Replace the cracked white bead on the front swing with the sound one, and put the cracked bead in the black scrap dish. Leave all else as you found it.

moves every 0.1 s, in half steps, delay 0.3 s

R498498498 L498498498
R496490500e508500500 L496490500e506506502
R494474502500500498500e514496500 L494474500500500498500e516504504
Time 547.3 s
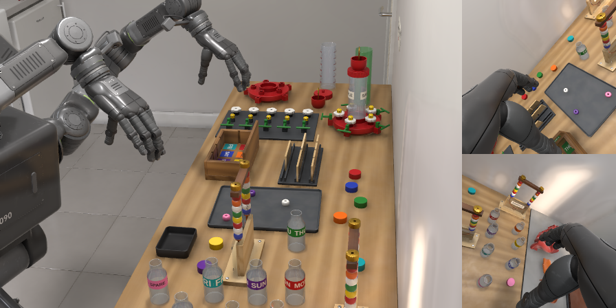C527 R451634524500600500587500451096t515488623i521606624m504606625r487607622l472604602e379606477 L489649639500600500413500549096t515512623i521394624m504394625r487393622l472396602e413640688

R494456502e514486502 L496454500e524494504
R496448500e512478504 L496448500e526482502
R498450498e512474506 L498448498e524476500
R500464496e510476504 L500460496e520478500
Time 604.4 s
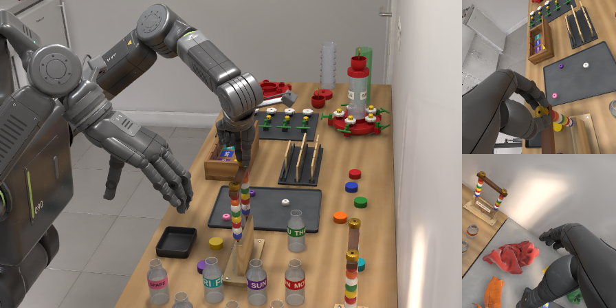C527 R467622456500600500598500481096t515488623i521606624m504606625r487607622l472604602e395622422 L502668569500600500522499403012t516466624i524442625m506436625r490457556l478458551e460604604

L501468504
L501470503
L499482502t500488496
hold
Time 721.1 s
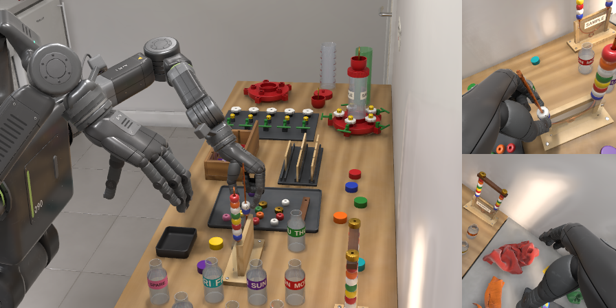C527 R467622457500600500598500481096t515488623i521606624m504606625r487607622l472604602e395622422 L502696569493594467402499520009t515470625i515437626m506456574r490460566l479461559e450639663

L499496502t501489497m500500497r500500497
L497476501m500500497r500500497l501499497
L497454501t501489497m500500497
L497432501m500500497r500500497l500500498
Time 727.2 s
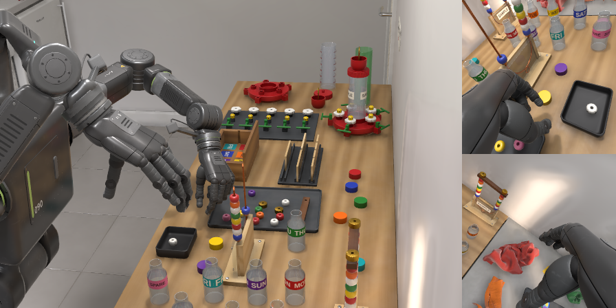C527 R466622457500600500598500481096t515488623i521606624m504606625r487607622l472604602e395622422 L478709591472594480440499580012t515472625i515434626m507457574r490460566l479460559e429651679

L595498558501460498500
L595496558501460498500
L593498558500460500500
L593496556502458501500
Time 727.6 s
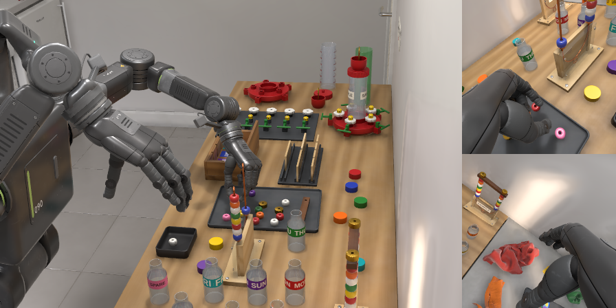C527 R466621457500600500598500481096t515488623i521606624m504606625r487607622l472604602e395622422 L498709603479594472420500560012t515472625i515434626m507457574r490460566l479461560e429651679

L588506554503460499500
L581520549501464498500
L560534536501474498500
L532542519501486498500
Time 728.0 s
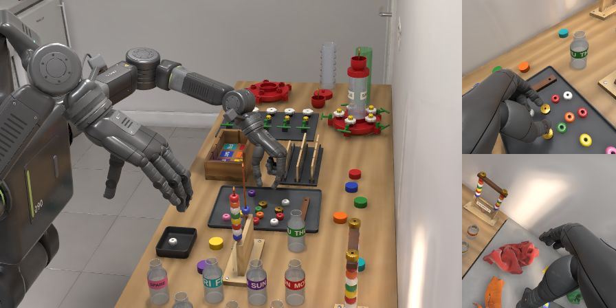C527 R467622457500600500598500481096t515488623i521606624m504606625r487607622l472604602e395622422 L518709615487594468406499535012t515472625i515434626m507457574r490460566l479461560e434650677

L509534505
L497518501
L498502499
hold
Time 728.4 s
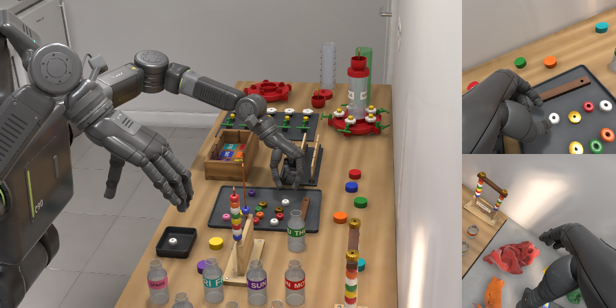C527 R467622457500600500598500480096t515488623i521606624m504606625r487607622l472604602e395622422 L529716621493594466402499520012t515472625i515434626m507457574r490460566l479461560e439651673

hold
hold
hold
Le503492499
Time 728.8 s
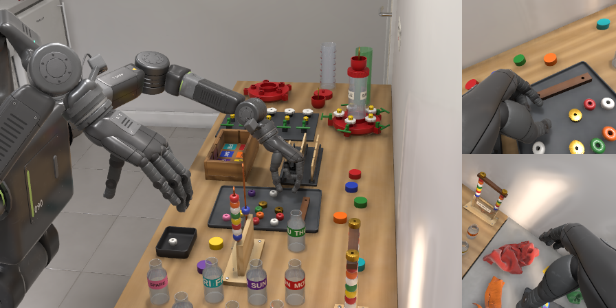C527 R467622457500600500598500480096t515488623i521606624m504606625r487607622l472604602e395622422 L529717621493594466402500520012t515472625i515434626m507457574r490460566l479461560e439652673

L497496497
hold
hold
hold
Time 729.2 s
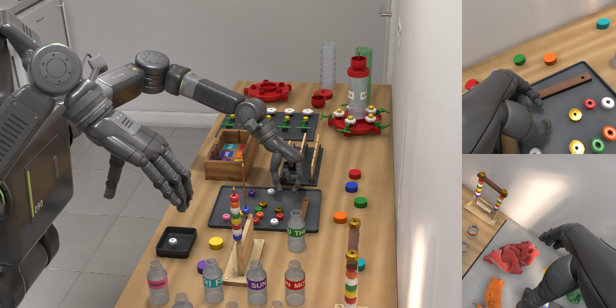C527 R467622457500600500598500480096t515488623i521606624m504606625r487607622l472604602e395622422 L529718621493594466402500520012t515472625i515434626m507457574r490460566l479461560e440651673

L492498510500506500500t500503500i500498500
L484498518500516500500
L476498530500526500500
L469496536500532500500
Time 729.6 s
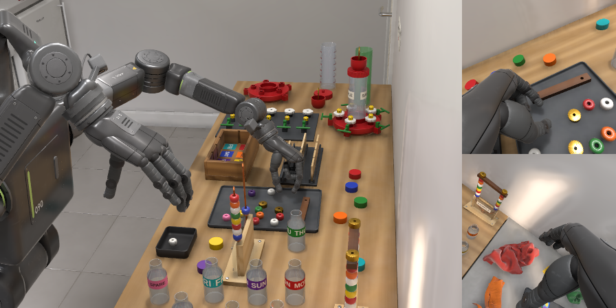C527 R467622457500600500598500481096t515488623i521606624m504606625r487607622l472604602e395622422 L529717621493594466402500520012t515472625i515433626m507457574r490460566l479461560e440651673

L468496540500534500500
L469498536500532500500
L477504526500524500500
L484508516500516500500
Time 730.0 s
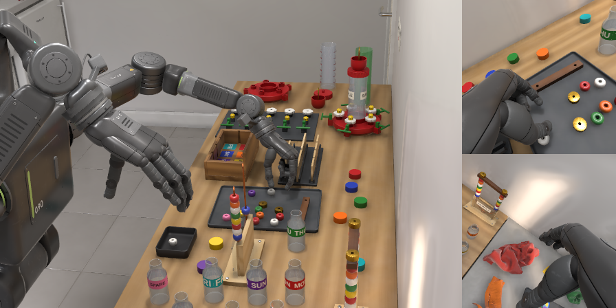C527 R467622457500600500598500481096t515488623i521606624m504606625r487607622l472604602e395622422 L524717626488594468406500535016t515475625i515432626m507457575r490460566l479461560e437653675

L491518508
L497524503
L498528499
L498524499
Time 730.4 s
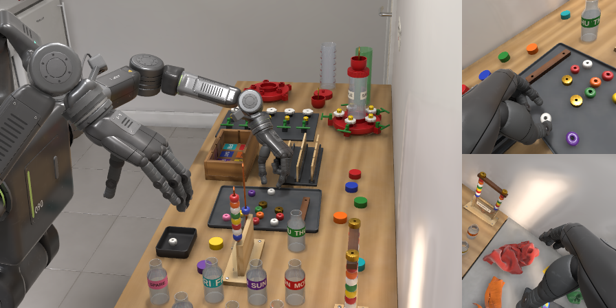C527 R467622457500600500598500481096t515488623i521606624m504606625r487607622l472604602e395622422 L519719632482594471414500551016t515475625i515432626m507457575r490460566l479461560e435654676

L498516499
hold
hold
hold
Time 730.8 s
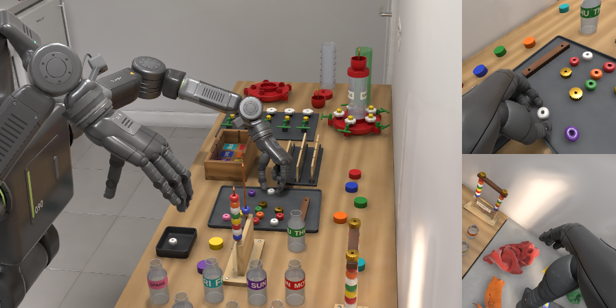C527 R467622457500600500598500480096t515488623i521606624m504606625r487607622l472604602e395622422 L519724633482594471414500551016t515475625i515432626m507457575r490460566l479461560e436656675

Lt500494500i500507500
hold
Lt500494500i501507500
Lt500495500i501507500
Lt500497499i501505499
Lt500492498i501509497m500500498r500500498l500499498
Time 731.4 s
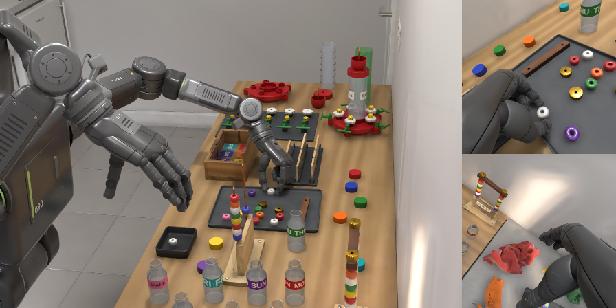C527 R467622457500600500598500481096t515488623i521606624m504606625r487607622l472604602e395622422 L519725633482594471414500551010t515471625i515437626m507457575r490460566l479461560e436656675

Lt501488496i502512495m500500497r500500497l501500497
Lt501491497i501508497m500500497l501499497
L498484499500502500500t500494498i500504498m500500497r500500497l501499497
L498458499m500500497r500500497
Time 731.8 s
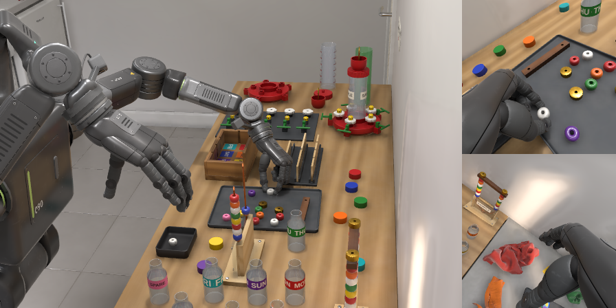C527 R467622457500600500598500481096t515488623i521606624m504606625r487607622l472604602e395622422 L519725633482594471414500551008t515471625i516439626m507457574r490460566l478461559e436656675

L497428489500500500500t501495499i501505499m500500497r500500497l500500498
L492408472500496500500m500500497r500499498l500500498e484470510
L484404451500492500500
L476410431500488500500
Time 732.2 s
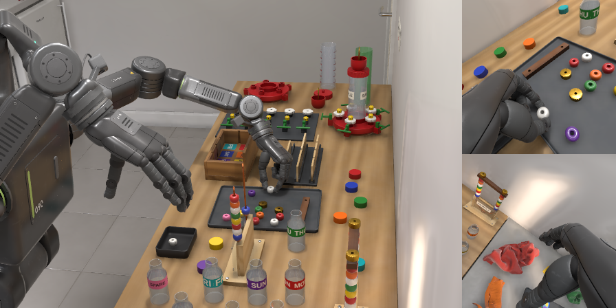C527 R467622457500600500598500481096t515488623i521606624m504606625r487607622l472604602e395622422 L519722633482594471415500552007t515470624i515439625m507456570r490460562l479460556e435655676

L472422419500486500500t501493498i501507498m500500499r499499499
L473424414500484500500t501492498i501508498m500500498l500499499
L473426414500484500500t501491498i501509497r500499498
L472424411500484500500t501490498i501510497m500499497r500499498l500499498
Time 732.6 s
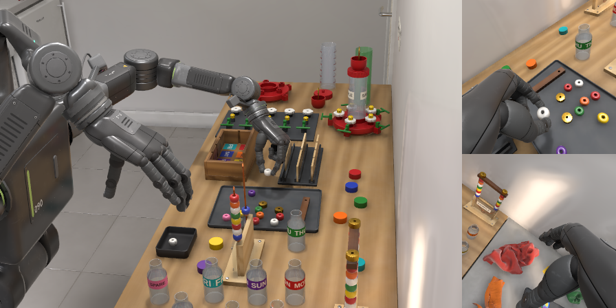C527 R466622457500600500598500481096t515488623i521606624m504606625r487607622l472604602e395622422 L516704624483594470412500548008t515470624i516439626m507456567r490459560l479460554e432650678

L472424413499484502500t501489497i501511496r500499498e521470486
Re496496501 L473424414499484502500t501488496m500499498r500499498e528464480
L473424414498486499500e531458474
L472428413500486500500t501488497e538460468
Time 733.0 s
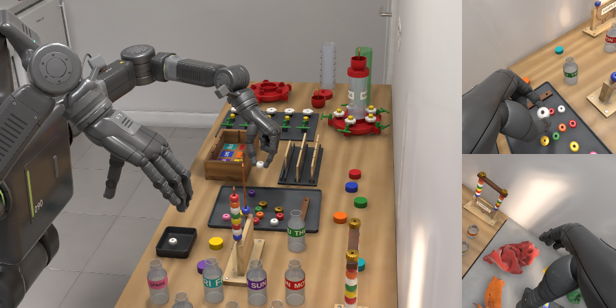C527 R467622457500600500598500480096t515488623i521606624m504606625r487607622l472604602e395622422 L511689606487594469407500538007t515470624i516440626m507456565r490458558l478459552e432647677

L475426416499486502500
L476436425499486502500
L481450441498488499500
L485466462
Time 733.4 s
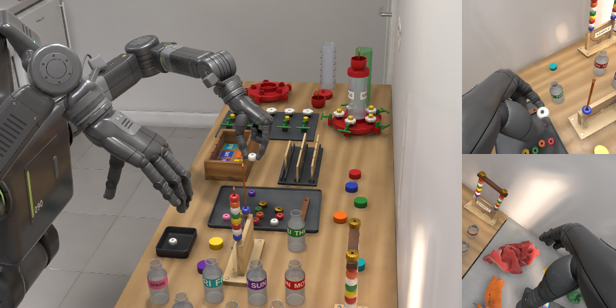C527 R467622457500600500598500481096t515488623i521606624m504606625r487607622l472604602e395622422 L507674589490594468404500528007t515469624i515439625m507455563r490457556l478459551e438639672

L492482480500496500500t501490497m500500499
Lt501494498i501507498
Lt501495499i501505499m500501501r500500501l500500501
L499498502m500501503r500501502
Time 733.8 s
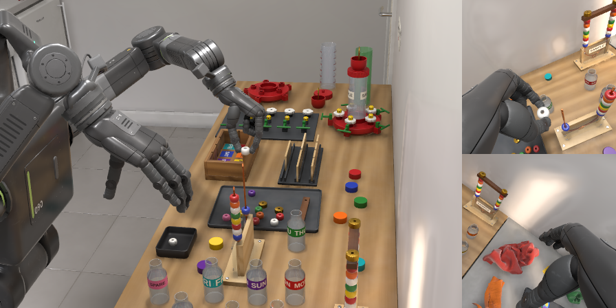C527 R466622456500600500598500481096t515488623i521606624m504606625r487607622l472604602e395622422 L503663576493594467402500520007t515469624i515439625m507455563r490457556l478459551e445632666

Lt500495499l501501502
Lm500500502
hold
hold
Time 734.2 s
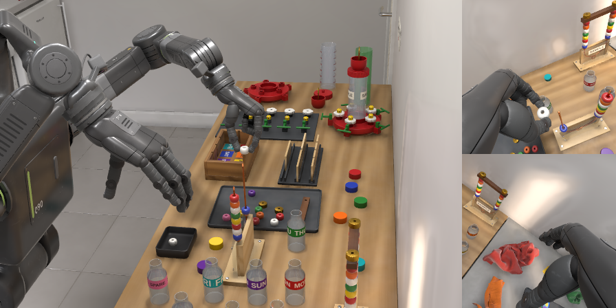C527 R467622457500600500598500481096t515488623i521606624m504606625r487607622l472604602e395622422 L503663575493594467402500519008t516470624i516439626m507456564r490457557l478459552e445631665

hold
L499498502
hold
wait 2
L493500483
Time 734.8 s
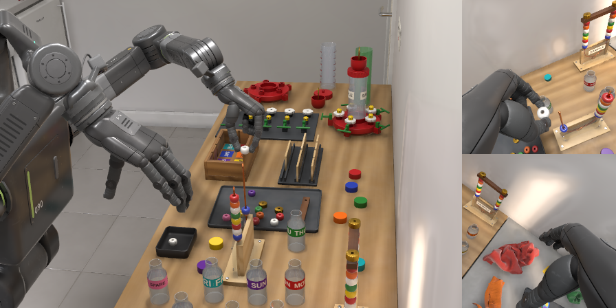C527 R467622457500600500598500481096t515488623i521606624m504606625r487607622l472604602e395622422 L503663575493594467402500519008t515470624i516438626m507456566r490458559l479460553e445631665

L488500467
L488504467
L493508477
L495512490
L497516497
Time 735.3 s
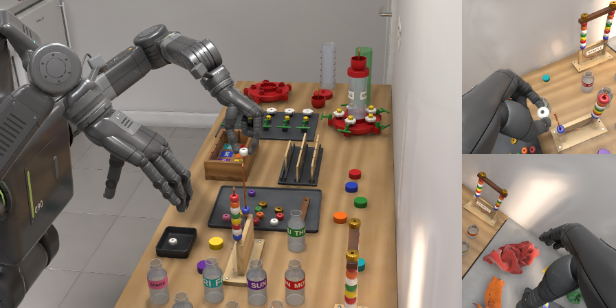C527 R466622457500600500598500480096t515488623i521606624m504606625r487607622l472604602e395622422 L502663572493594467402500519008t515470624i516438626m507456566r490458559l479460553e447630664

L497518501e497498503
L499518502e499504504
L499522504e498508506
L500532506
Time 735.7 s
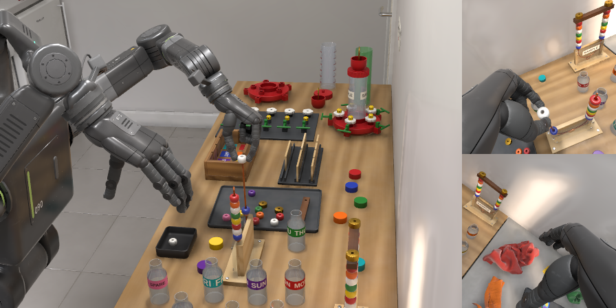C527 R467622456500600500598500481096t515488623i521606624m504606625r487607622l472604602e395622422 L501665569493594467402499519008t515470624i516438626m507456566r490458559l479460553e449630662

L500544506
L500556506
L499570504
L499574502
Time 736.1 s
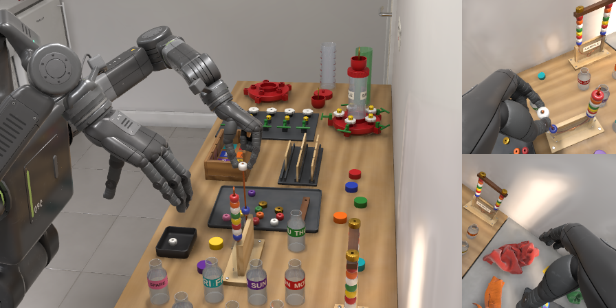C527 R466622457500600500598500481096t515488623i521606624m504606625r487607622l472604602e395622422 L501670569493594467402500519008t515470624i516438626m507456566r490458559l479460553e448632663

L498572499e506522500
L497566501e504518499
L498548499
L497530501
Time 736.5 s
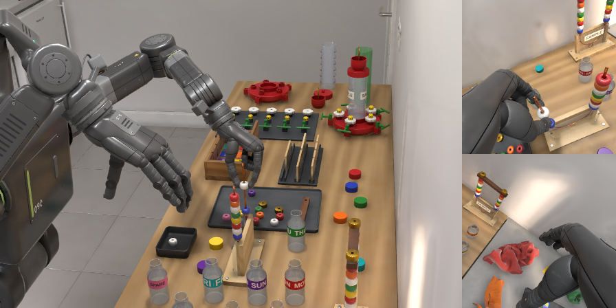C527 R467622457500600500598500481096t515488623i521606624m504606625r487607622l472604602e395622422 L502684570493594467402499520008t515470624i516438626m507456566r490458559l479460553e449637664

L497512501
hold
hold
Lt501496499i500505498m500500501r500500501
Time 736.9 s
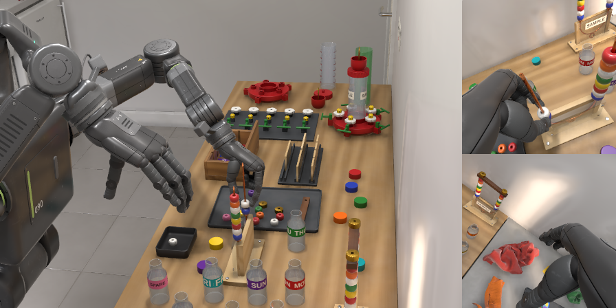C527 R467622457500600500598500480096t515488623i521606624m504606625r487607622l472604602e395622422 L502695570493594467402499519008t515470624i516438626m507456566r490458559l479460553e450641664

Lt500499500i500502500r500500501
Lt500501500i500499500m500500499r500500499
Lt500502500i500499500m500500499r500500499
Lt500502500i500498500
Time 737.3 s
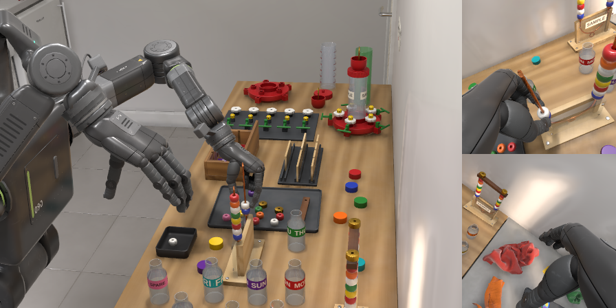C527 R467622457500600500598500481096t515488623i521606624m504606625r487607622l472604602e395622422 L502696570493594467402500519008t515470624i516438626m507456566r490458559l479460553e450641664

Lt500503500i500498500
Lt500505500i500493500m500500502r500500501l500500501
Lt500503500i500495500m500502503r500500503l500501503
Lm500502504r500500504l500501504
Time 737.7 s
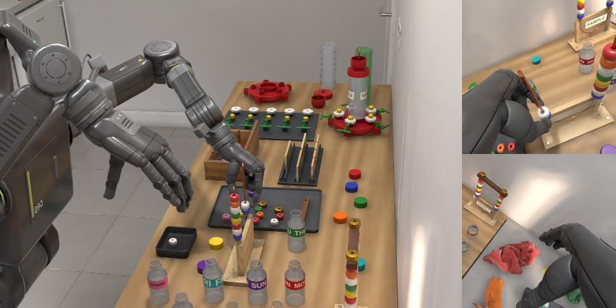C527 R467622457500600500598500481096t515488623i521606624m504606625r487607622l472604602e395622422 L502696570493594467402499519010t515472624i515436626m507456565r490458559l479460553e450641664

Li500500499m499500506r499500503l500501504
L501496504m499499505
L503492522m500500502r500500502l500500502
L510488545m500499502
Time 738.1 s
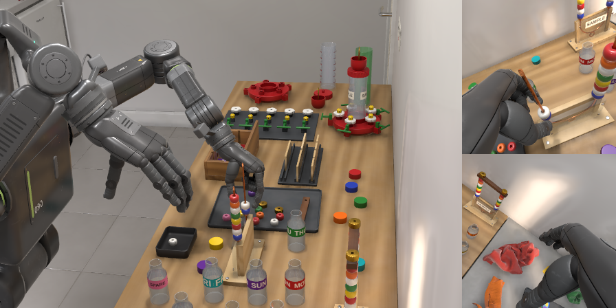C527 R467622457500600500598500481096t515488623i521606624m504606625r487607622l472604602e395622422 L502696570493594467402499519016t515475624i515431626m507458569r490458561l479460556e450641664

L521492570
L533502585r500501501
L546522586
L557538577r500501501e482514515
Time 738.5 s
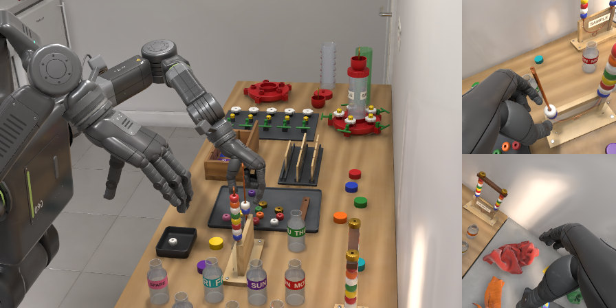C527 R467622456500600500598500481096t515488623i521606624m504606625r487607622l472604602e395622422 L503695574493594467402499519016t515475624i516431625m507457573r490458564l478461559e447641666

L561548570r500501501e494512504
L562550569e499514502
L550558558e505514497
L539568548
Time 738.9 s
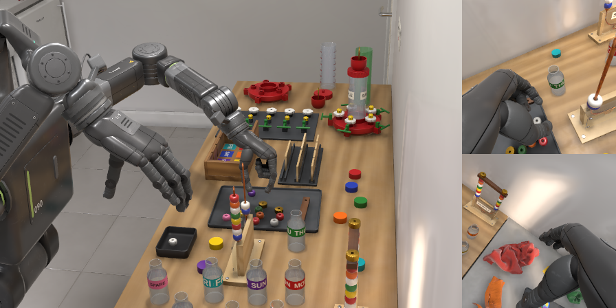C527 R466622457500600500598500481096t515488623i521606624m504606625r487607622l472604602e395622422 L510697589493594466402499519017t515475624i516431625m506456574r490459565l478461559e440645672

L524558529
L509546511
L500524500
hold
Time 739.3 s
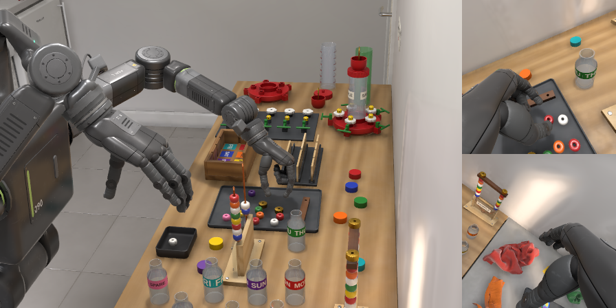C527 R467622457500600500598500481096t515488623i521606624m504606625r487607622l472604602e395622422 L521709602493594466402499520017t515475624i516431625m506456574r490460566l478461559e441648672

hold
hold
hold
L496508492
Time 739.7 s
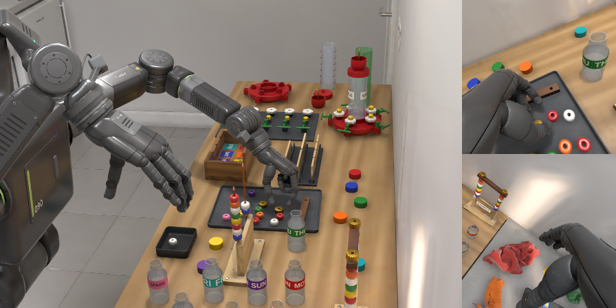C527 R467622457500600500598500481096t515488623i521606624m504606625r487607622l472604602e395622422 L524717604493594467402500520017t515475624i516431625m506456574r490460566l478461559e443650671

L495520484
L495526484
L497522489
L497520495
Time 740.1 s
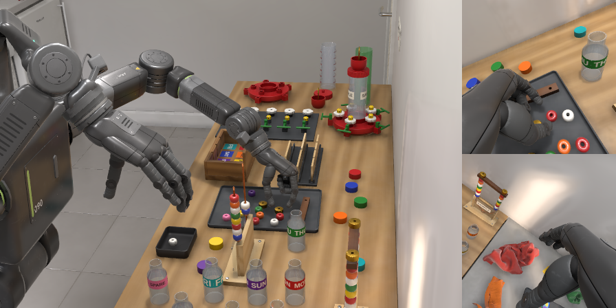C527 R467622457500600500598500481096t515488623i521606624m504606625r487607622l472604602e395622422 L523719604493594467402500519017t515475624i516431625m506456574r490460566l478461559e443650671

L496518499
L497510501
hold
hold
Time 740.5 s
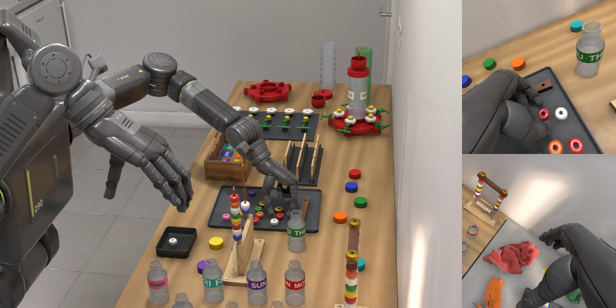C527 R467622457500600500598500481096t515488623i521606624m504606625r487607622l472604602e395622422 L523724601493594467402499519017t515475624i516431625m506456574r490460566l478461559e445652669

L498498499
hold
Lt500495500i500503500
hold
Lt500495500i500503500
Lt500496500i500503500
Lt500496500i500503500
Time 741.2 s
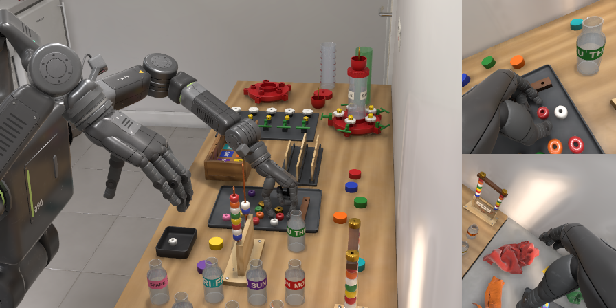C527 R467622457500600500598500481096t515488623i521606624m504606625r487607622l472604602e395622422 L523725602493594467402500519016t515474624i516432625m506456574r490460566l478461559e445652669

Lt500496500i500503500
Lt499500500i499500500
Lt500496499i500504499m500500499r500500499
Lt500492497i501508497m500500497r500500497l501500498
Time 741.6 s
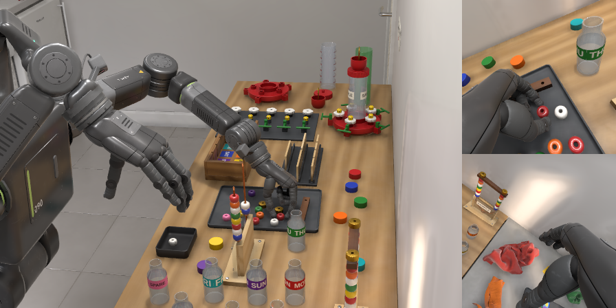C527 R467622457500600500598500481096t515488623i521606624m504606625r487607622l472604602e395622422 L523725602493594467402500519008t516469625i516435625m506456574r490460566l478461559e445652669

Lt501489497i502511497
L498486499m500500497r500500497l501499497
L498462499m500500497r500500497
L495434496m500500497r500500497l500500498
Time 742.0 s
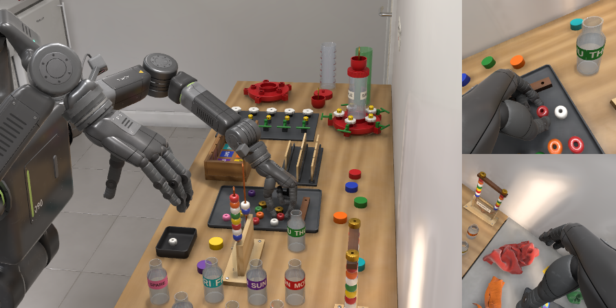C527 R467622457500600500598500481096t515488623i521606624m504606625r487607622l472604602e395622422 L523725602493594467402500519007t515468624i515436625m506456573r490460565l479461559e445652669

L491412489m500500497r500500497l500500498e486472510
L482402477m500500497r500500497l500500498e489468507
L471402467e490470505
L463406459t501490497m500500497r500499498l500499498e492474504
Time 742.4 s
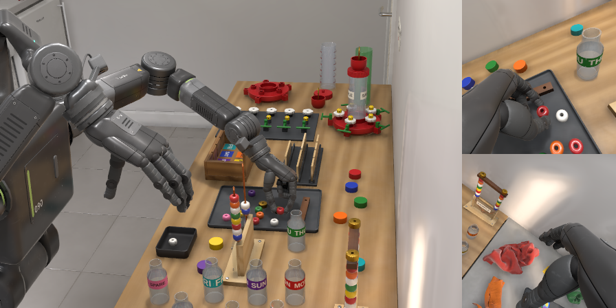C527 R467622457500600500598500481096t515488623i521606624m504606625r487607622l472604602e395622422 L523720602493594467402500519006t515467624i516436625m506456570r490460562l479460556e444651670

L460408453e496472501
L461410452
L463408452m500499498r499499499l500499498
L460412453
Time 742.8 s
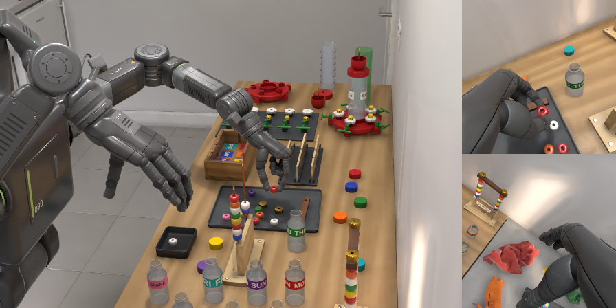C527 R467621457500600500598500481096t515488623i521606624m504606625r487607622l472604602e395622422 L518699595493594467402500519006t515467624i516436625m507456566r490460558l479460553e441645671

L460412453
L462416454r500499499e510458482
L465422459
L471436467
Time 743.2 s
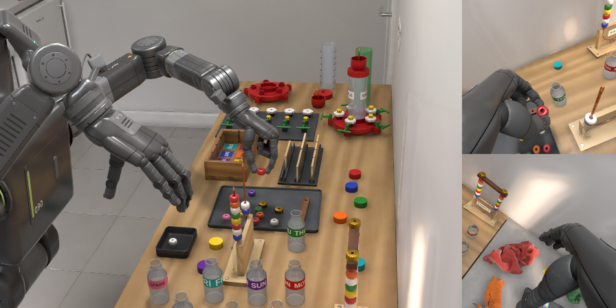C527 R467622457500600500598500481096t515488623i521606624m504606625r487607622l472604602e395622422 L510681586493594467402500519006t516467624i516436625m507455563r490459557l478458551e442639670

L480458479
L491476489
L497490497
L498496499
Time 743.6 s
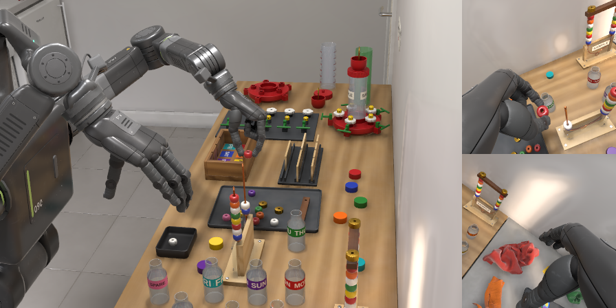C527 R466622457500600500598500481096t515488623i521606624m504606625r487607622l472604602e395622422 L503666577493594467402500519006t516467624i516436625m507455563r490458556l478458551e444632667

hold
hold
L495498484
L489500469
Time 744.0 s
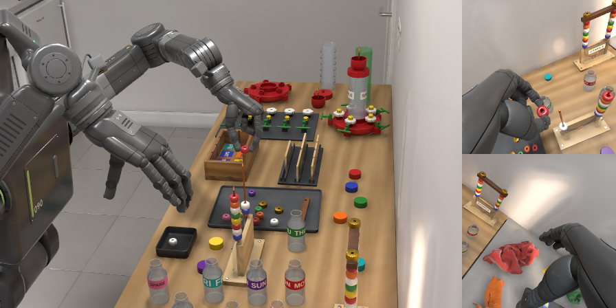C527 R467622457500600500598500481096t515488623i521606624m504606625r487607622l472604602e395622422 L502663576493594467402499519006t516467624i516436625m507455563r490458556l478458551e444630666

L488502465
L492506474
L494510487
L497516497
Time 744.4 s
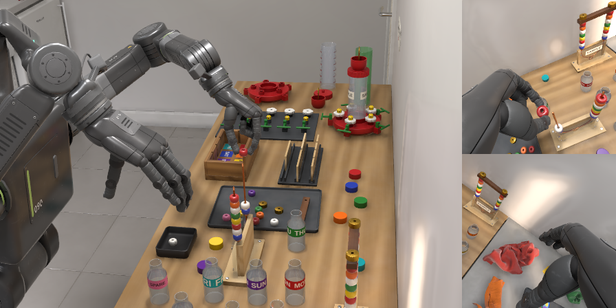C527 R466622457500600500598500481096t515488623i521606624m504606625r487607622l472604602e395622422 L501663572493594467402499519006t516467624i516436625m507455563r490458556l478458551e446629664

L497516501
L499518502
L499520504
L498526506
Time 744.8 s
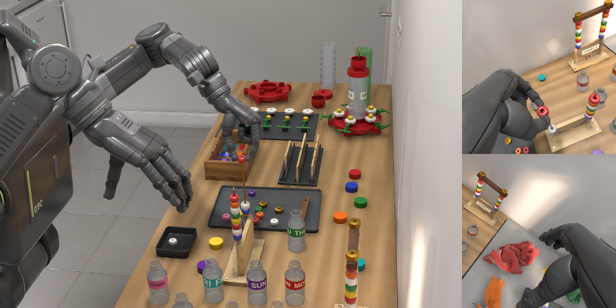C527 R467622456500600500598500481096t515488623i521606624m504606625r487607622l472604602e395622422 L500665569493594467402499519006t516467624i516436625m507455563r490458556l478458551e448629662

L500534506e495508509
L500546506
L501560504
L499568502
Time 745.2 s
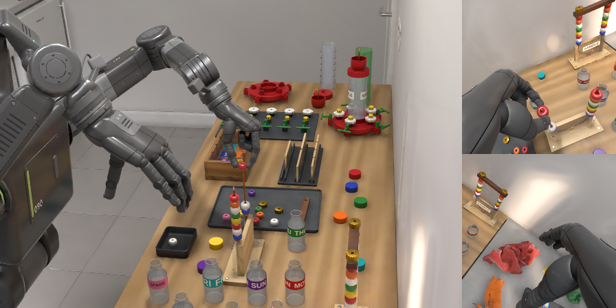C527 R467622457500600500598500481096t515488623i521606624m504606625r487607622l472604602e395622422 L501671569493594467402500520006t516467624i516436625m507455563r490458556l478458551e448631663

L499570502
L499562502
L498542499
L497526501
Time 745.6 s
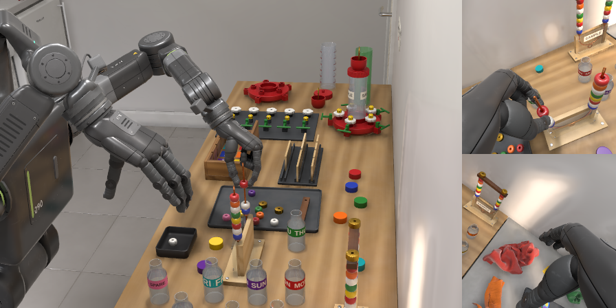C527 R466622456500600500598500480096t515488623i521606624m504606625r487607622l472604602e395622422 L501683570493594467402499519006t516467624i516436625m507455563r490458556l478458551e448635664

L497510501
hold
hold
Lt501493498i501507498r500499500
